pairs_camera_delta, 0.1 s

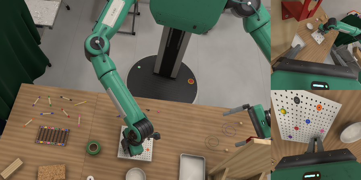R -39 263 1142, -30 54 78, 33 83 -45, 9. L 356 143 953, -84 33 44, -37 -93 1, 110. Camera 1156, 6 -50 -87

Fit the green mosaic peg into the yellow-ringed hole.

R: position x=-2 y=+1 z=+0 rotation rx=+2.8 ry=+6.6 rz=-3.6 grip=-1 | L: position x=+0 y=+0 z=+0 rotation rx=-0.1 ry=+0.0 rz=+0.0
